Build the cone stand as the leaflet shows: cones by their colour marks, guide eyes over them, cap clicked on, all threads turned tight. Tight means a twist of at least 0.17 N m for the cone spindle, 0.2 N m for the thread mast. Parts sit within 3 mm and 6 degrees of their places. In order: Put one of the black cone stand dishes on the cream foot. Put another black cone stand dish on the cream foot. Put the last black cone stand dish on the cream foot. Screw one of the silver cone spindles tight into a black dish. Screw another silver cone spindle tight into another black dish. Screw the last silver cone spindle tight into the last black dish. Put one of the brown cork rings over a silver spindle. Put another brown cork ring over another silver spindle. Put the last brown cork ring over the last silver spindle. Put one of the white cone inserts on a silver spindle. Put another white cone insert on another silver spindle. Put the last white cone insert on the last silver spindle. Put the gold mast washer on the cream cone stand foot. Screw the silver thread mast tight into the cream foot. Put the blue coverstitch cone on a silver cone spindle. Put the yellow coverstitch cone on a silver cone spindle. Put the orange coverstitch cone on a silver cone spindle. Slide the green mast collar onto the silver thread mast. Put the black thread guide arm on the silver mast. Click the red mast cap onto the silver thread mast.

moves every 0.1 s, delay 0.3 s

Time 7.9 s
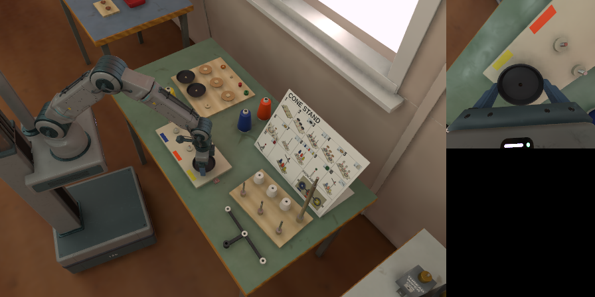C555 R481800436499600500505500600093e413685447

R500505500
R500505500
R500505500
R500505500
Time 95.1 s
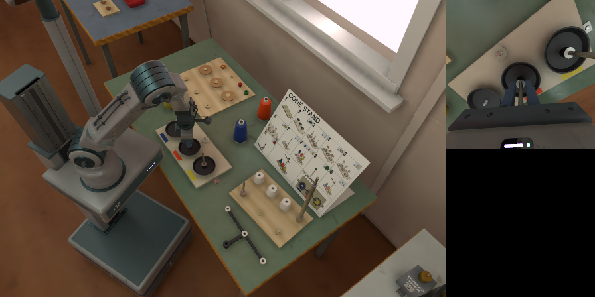C555 R464797461500600500509500400020e454664416

hold
hold
R500500500500509500500
R500500500500525500500
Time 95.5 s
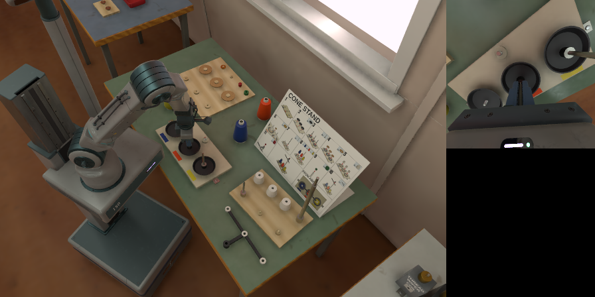C555 R464797461500600500509500400007e454664416

R500500500500541500500
R500500500500550500500
R500500500500554500500
R500500500500556500500
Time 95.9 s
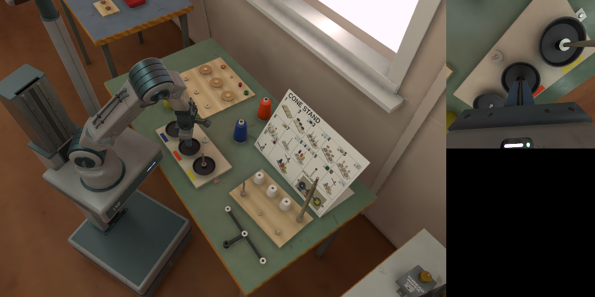C555 R464797461500600500485500401008e453663417

R500500500500557500500
R500500500500556500500
R500500500500556500500
R500500500500556500500
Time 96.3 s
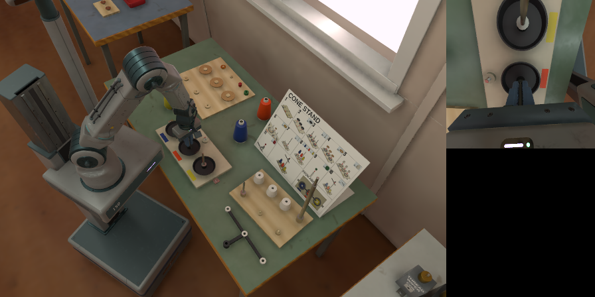C555 R464797461500600500419500441008e448660425

R500500500500556500500
R500501500500556500500
R500501500500556500500
R500501500500556500500
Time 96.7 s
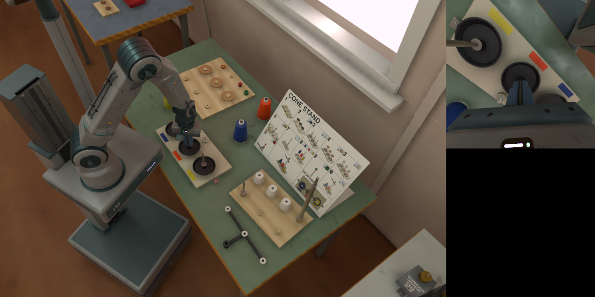C555 R464797461500600500402500520008e443658432

R500501500500556501500
R500501500500556501500
R500501500500556501500
R500501500500556501500
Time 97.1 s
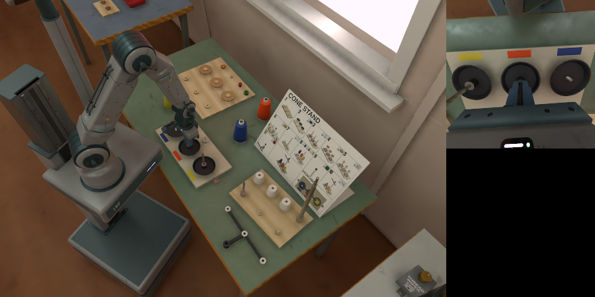C555 R464797461500600500448500585008e439657438

R500501499500556501500
R500501499500557501500
R500501499501557501500
R500501499501556501500
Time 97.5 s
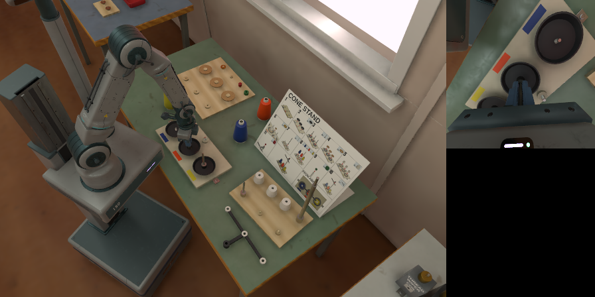C555 R464797461500600499527500596008e435657444

R500501499500556501500
R500501499500556501500
R500502499501553501500
R500502499501547501500
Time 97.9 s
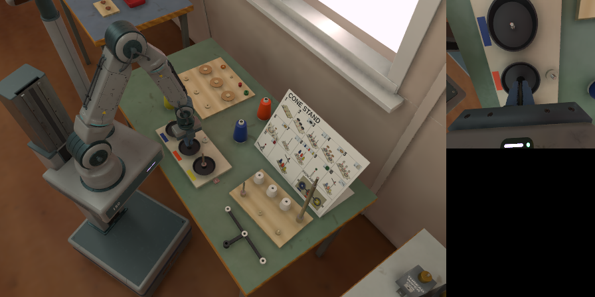C555 R464797461500600499589500545008e431657450

R500502499500533501500
R500502499500516501500
R499502499500504501513
hold
